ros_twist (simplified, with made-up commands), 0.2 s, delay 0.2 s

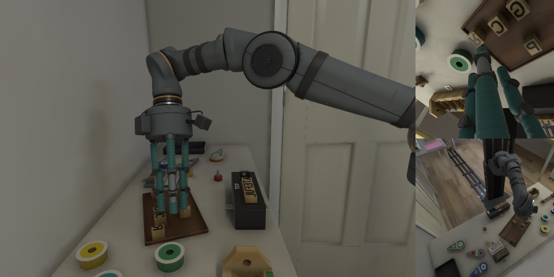R 644 -96 70, -12 35 -93, 41 -83 -37, 37. Base. Camera 459 311 320, 24 -94 -25, -97 -24 -4

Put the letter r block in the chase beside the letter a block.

twist: {linear: {x: 0.024, y: 0.024, z: -0.017}, angular: {x: -0.07, y: 0.00, z: 0.01}}
gripper: {position: 0.037}
cmd_vel: {linear: {x: 0.000, y: 0.000}, angular: {z: 0.00}}
